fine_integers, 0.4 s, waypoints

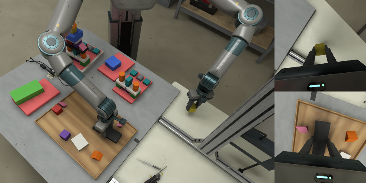R 678 -232 23, 0 0 -100, 74 -67 0, 57. L 632 272 66, 1 0 -100, 5 100 0, 38. Base. Camera 1087 -263 1015, -53 21 -82, 21 97 11
67780,-23151,2346,28733,12695,-55,5694,63176,27203,6628,771,31356,64,3771,0,0,0

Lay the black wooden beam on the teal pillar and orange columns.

66035,-21753,9346,28780,12561,0,4695,63173,27193,6641,758,31397,9,0,-48,59,4
